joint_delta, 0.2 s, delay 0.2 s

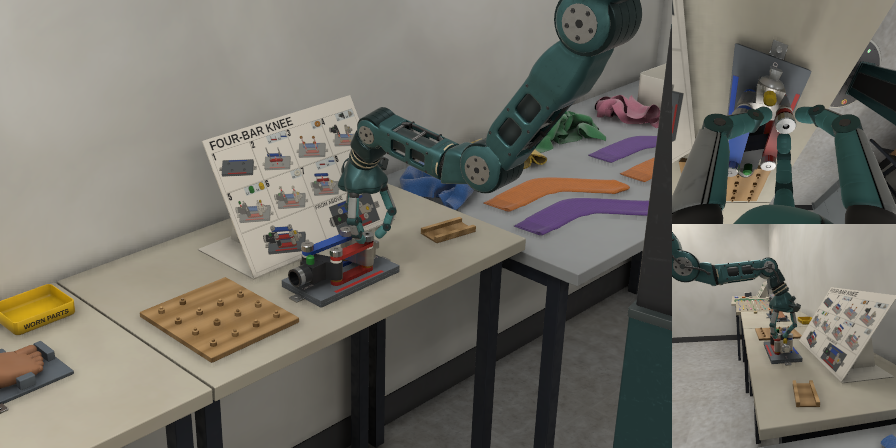R joints 6 26 72 -9 -66 -164, 561 -62 99, -12 4 -99, -93 36 12, 33, tips 0 -25 152, 21 12 152, -21 12 153. Torso joints 832. Base. Camera -598 1562 1052, 55 -72 -42, -80 -60 -1

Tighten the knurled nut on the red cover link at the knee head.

R499491517500495506490t500505500i496498500m505497500 B500500500
